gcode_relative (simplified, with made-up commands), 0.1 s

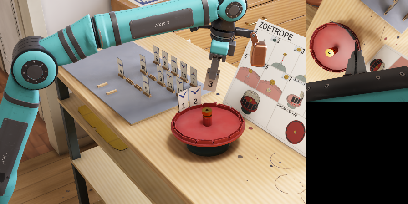R 811 -139 180, -18 11 -98, 53 85 0, 1. Camera 178 -1332 888, 30 81 -51, 92 -39 -8

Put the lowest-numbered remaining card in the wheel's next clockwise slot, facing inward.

G91 G1 X-0.2 Y0.1 Z-9.3 A0.0 B0.0 C0.0 S0.3
